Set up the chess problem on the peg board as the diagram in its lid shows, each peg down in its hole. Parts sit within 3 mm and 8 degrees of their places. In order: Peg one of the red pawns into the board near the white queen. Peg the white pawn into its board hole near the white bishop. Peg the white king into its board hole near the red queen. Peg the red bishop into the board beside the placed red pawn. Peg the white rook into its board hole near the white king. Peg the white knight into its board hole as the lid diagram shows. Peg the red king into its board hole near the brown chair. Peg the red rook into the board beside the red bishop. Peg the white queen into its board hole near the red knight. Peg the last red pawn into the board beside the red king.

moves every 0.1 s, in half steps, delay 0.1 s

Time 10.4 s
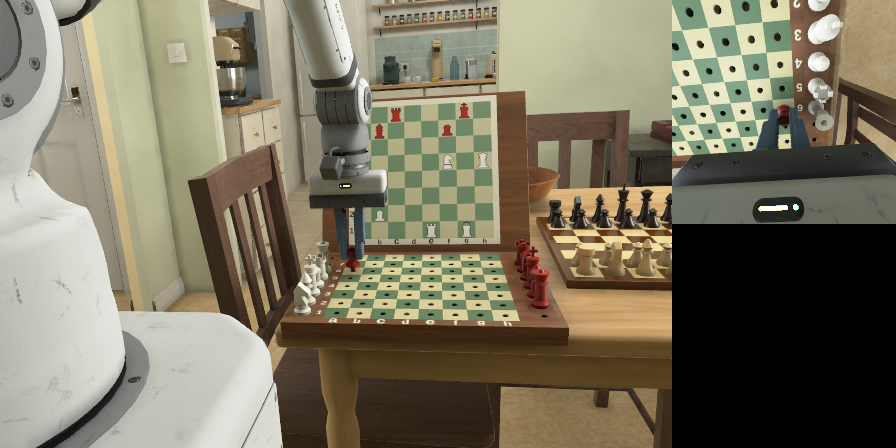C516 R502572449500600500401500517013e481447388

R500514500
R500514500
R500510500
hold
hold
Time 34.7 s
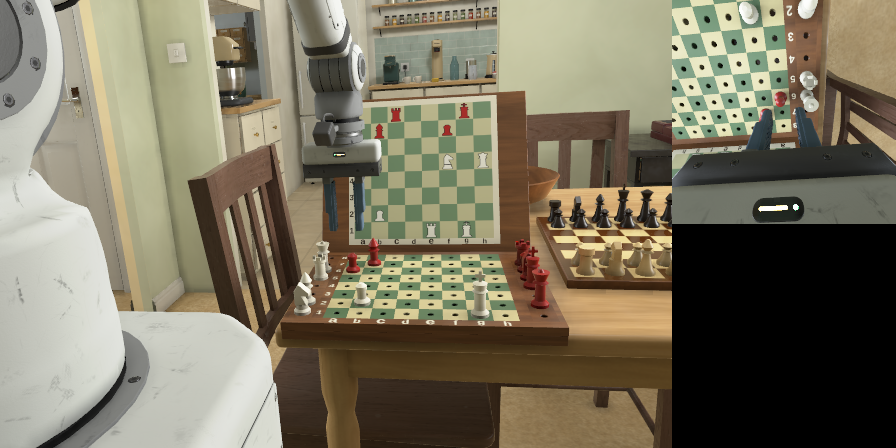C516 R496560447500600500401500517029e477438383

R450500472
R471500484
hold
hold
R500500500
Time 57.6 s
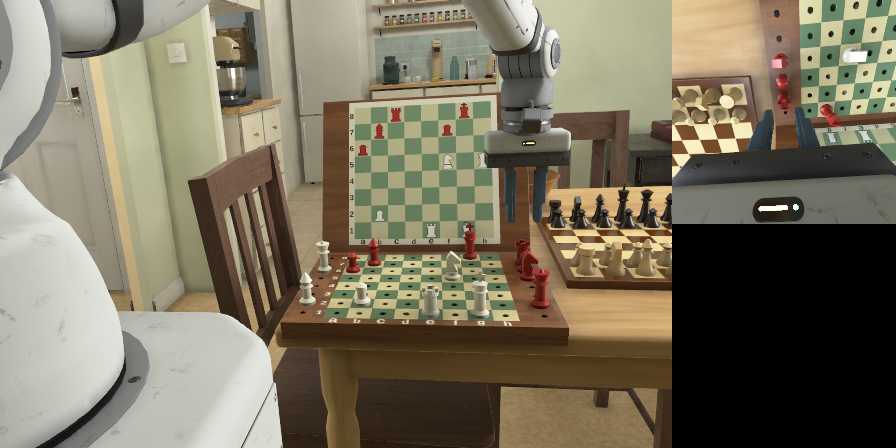C516 R566561444500600500401500517027e513464379

R500548500
R500546500
R500534500
R500520500
R500508500
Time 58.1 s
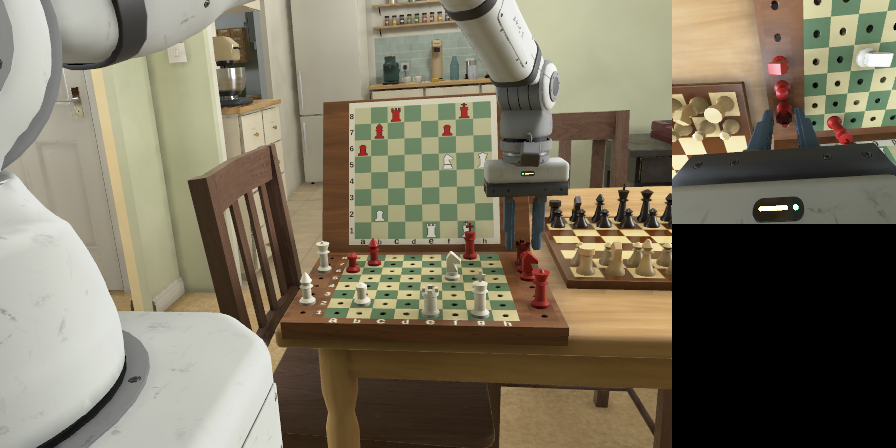C516 R566571444500600500401500517027e514470380

hold
hold
R500500500500500500473
hold
hold
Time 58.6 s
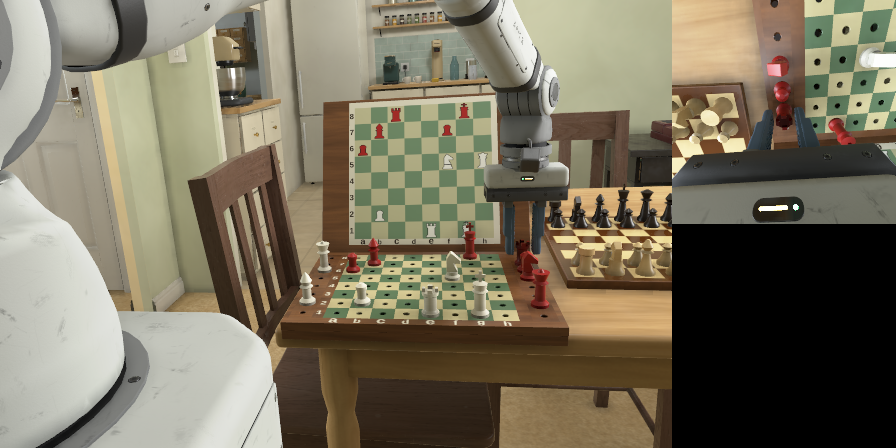C516 R566572445500600500401500517021e514470380

hold
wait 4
R500494500
R500484500
R498460501
R496436501
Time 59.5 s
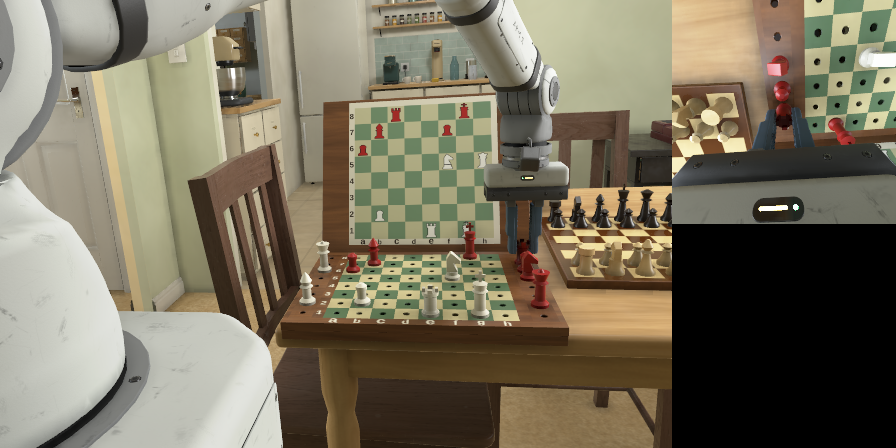C516 R566571445500600500401500517019e514468380

R480420507
R462424512
R439440521
R423458526
R413480530
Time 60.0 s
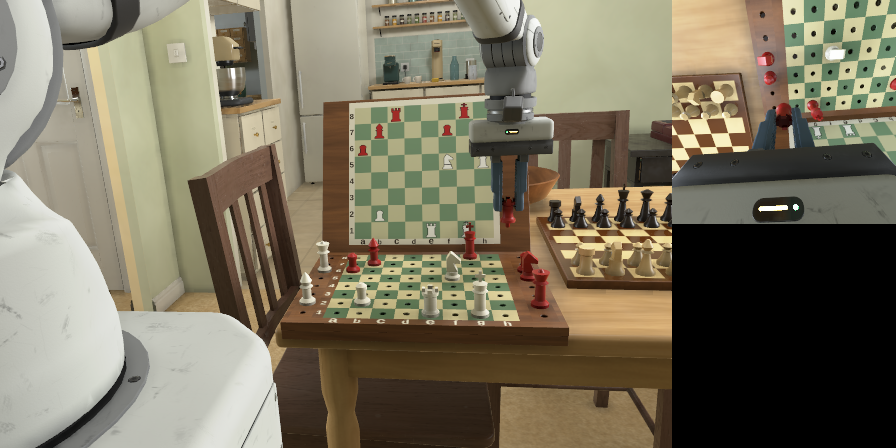C516 R557554448500600500401500517019e506455380

R413494530
R413512530
R412524528
R410542529
R415556529
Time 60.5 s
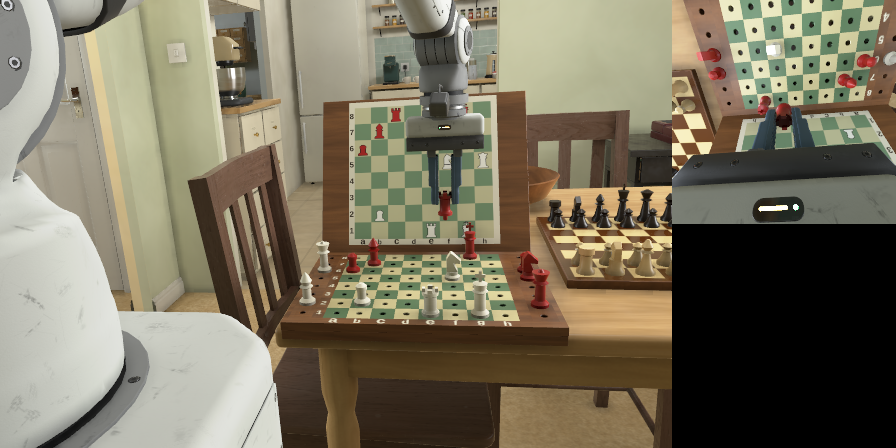C516 R534555455500600500401500517019e495452385

R425560526
R441554520
R464536511
R485520503
R498506501
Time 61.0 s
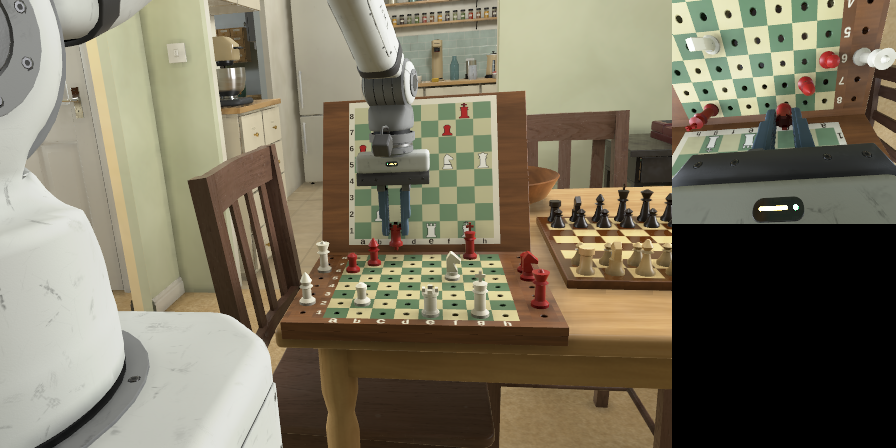C516 R519568461500600500401500517019e489457390

hold
hold
hold
R500504500
R500508500
R500512500
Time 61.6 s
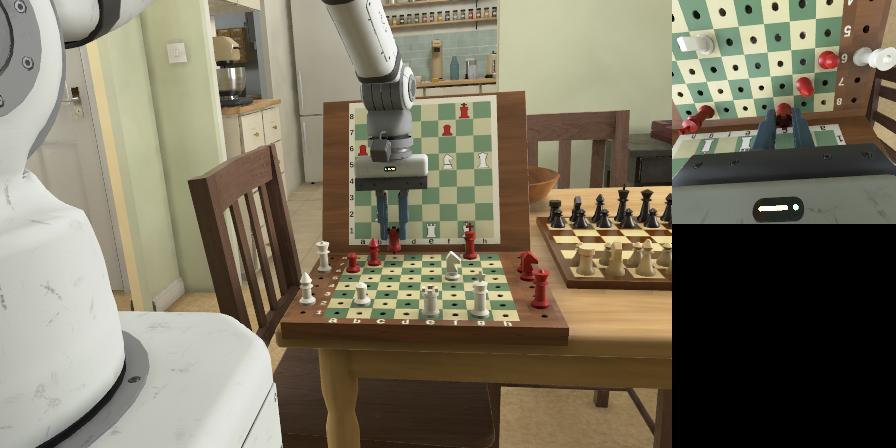C516 R519569461500600500401500517019e490458390

R500512500
R499514498
R499514498
R499514498
R500514500
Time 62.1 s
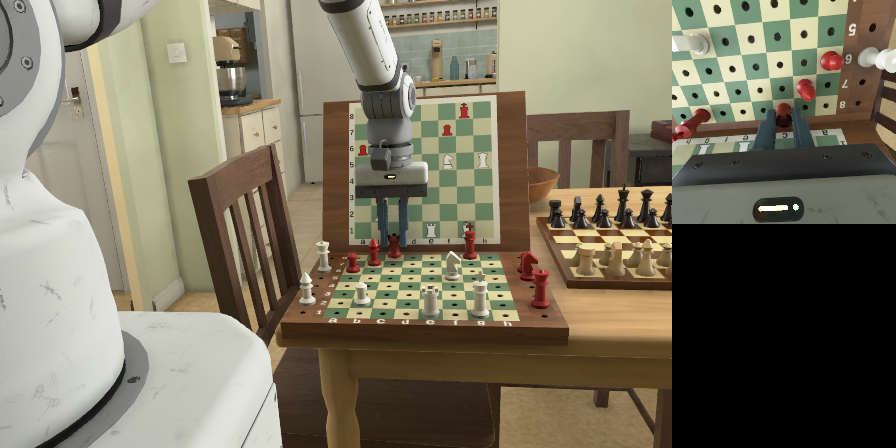C516 R519572461500600500401500517019e490459391

R500510500
hold
hold
R500504500500500500510
R500502500500500500509
R500500500
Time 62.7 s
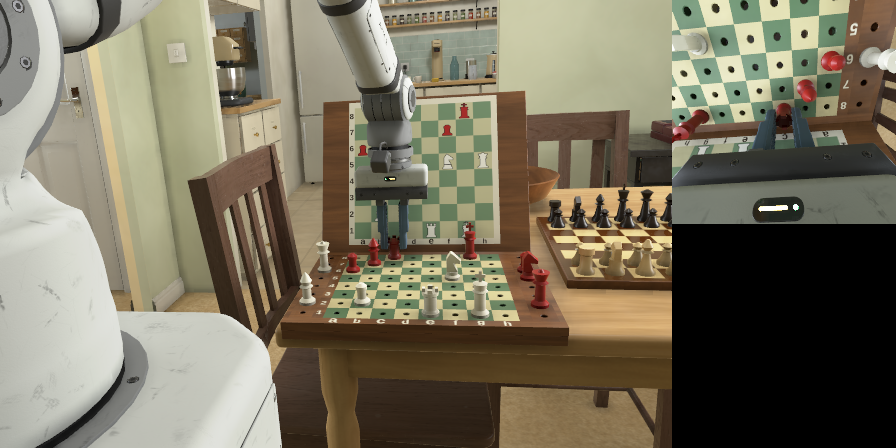C516 R519573461500600500401500517025e490460391

hold
hold
hold
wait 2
R499492498
R499482498
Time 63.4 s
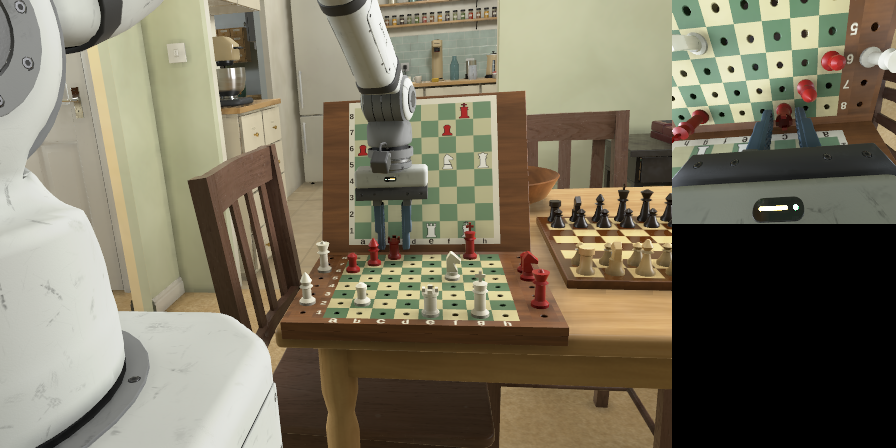C516 R519572461500600500401500517028e490459391

R499460498
R494444499
R475444493
R451458483
R424478473
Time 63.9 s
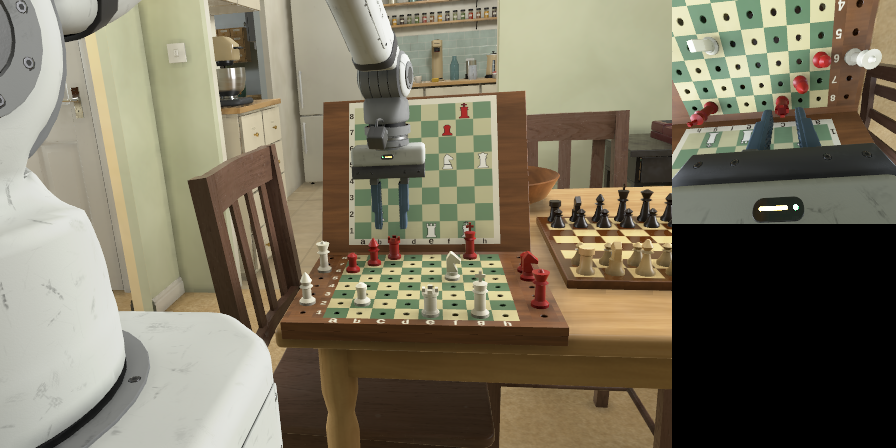C516 R516562460500600500401500517028e486450388

R408492467
R401498465
R409498469
R435498478
R464500487
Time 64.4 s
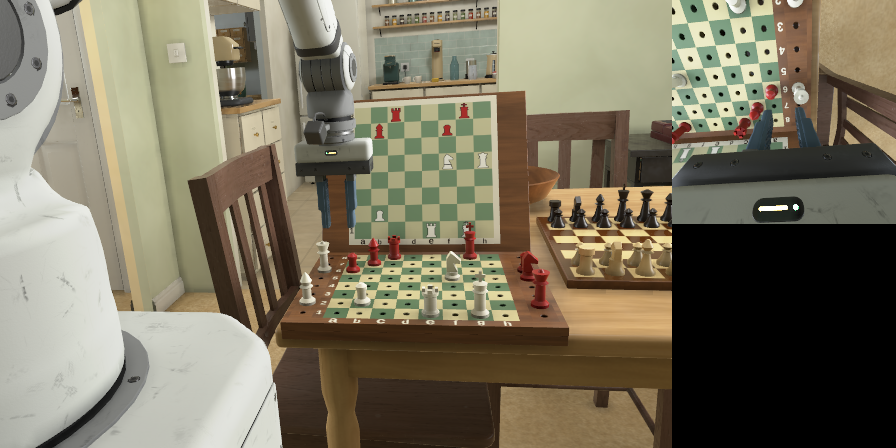C516 R493560452500600500401500517028e474439385

R487500495
hold
R500500500
hold
R500502500
R500510500
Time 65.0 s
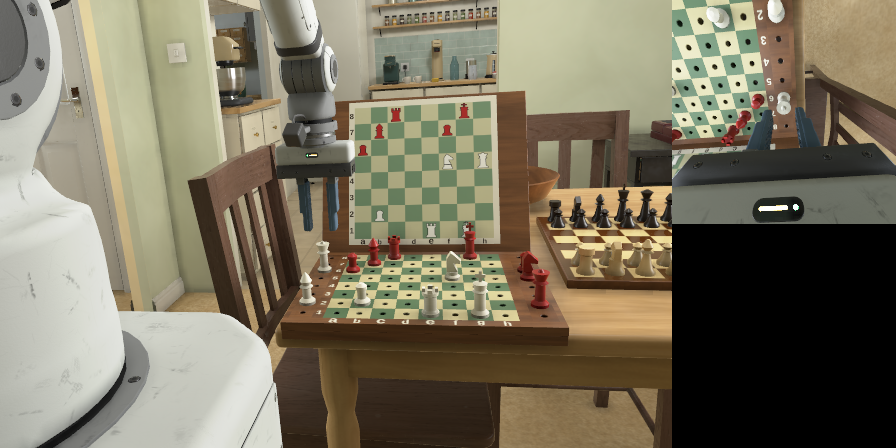C516 R490560451500600500401500517028e474439385

R499522498
R499534498
R500542500
R500538500
R502530499
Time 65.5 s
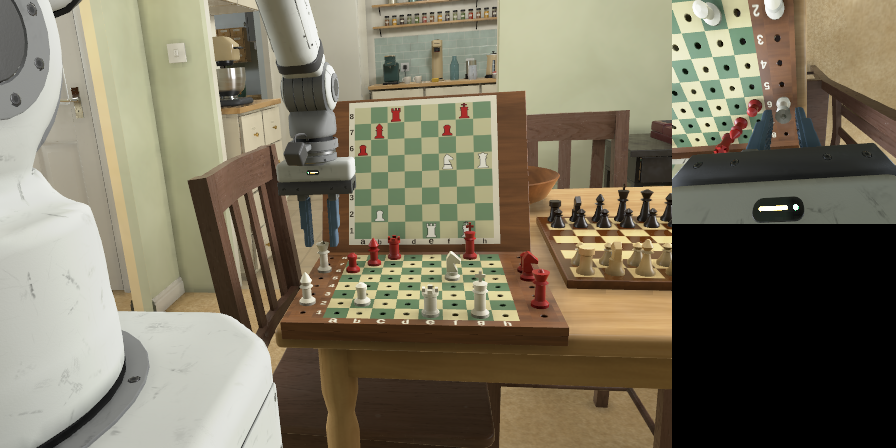C516 R490569451500600500401500517028e474444388

R500516500
R500508500
R500502500
hold
R500500500500500500472
hold
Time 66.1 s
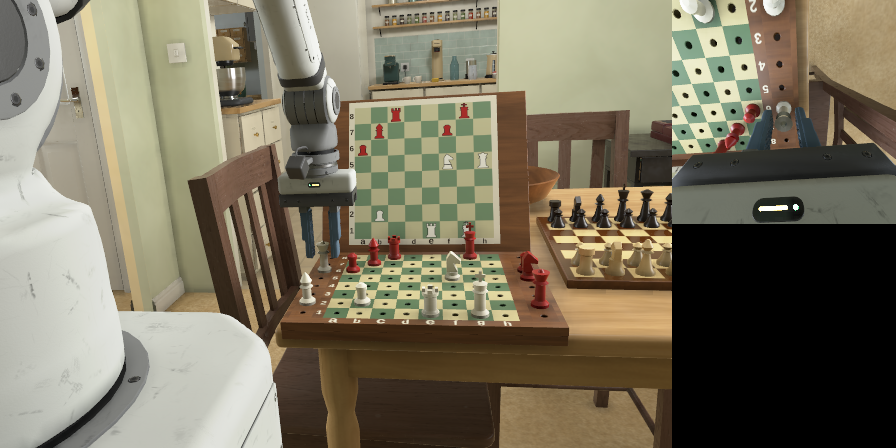C516 R490571451500600500401500517028e475445389

hold
hold
hold
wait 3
R500492497
R500482497
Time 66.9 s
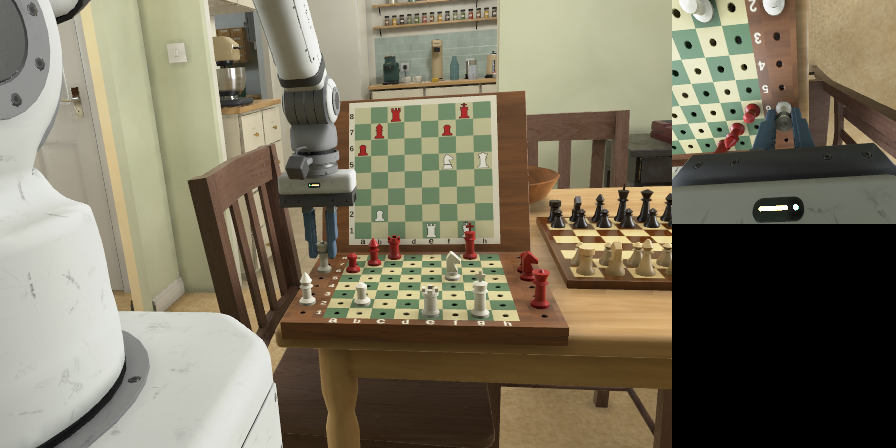C516 R490571451500600500401500517019e475445389

R502456499
R506434498
R527424493
R552434483
R580456475
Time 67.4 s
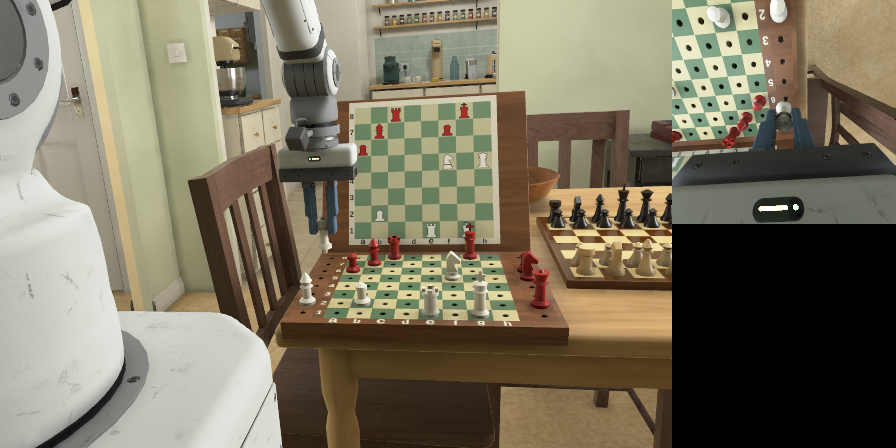C516 R496556449500600500401500517019e476436382

R597478470
R606494469
R607498468
R609500467
R608500465
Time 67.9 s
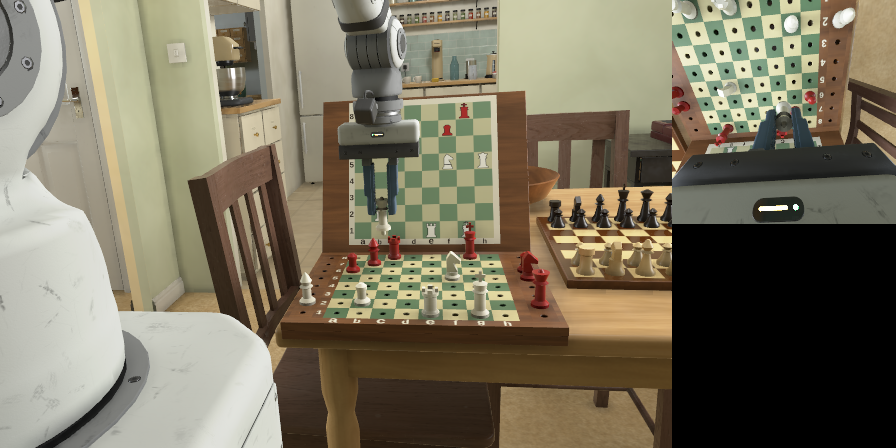C516 R522553441500600500401500517019e490436377

R609504467
R606510469
R600526471
R588544472
R559554480
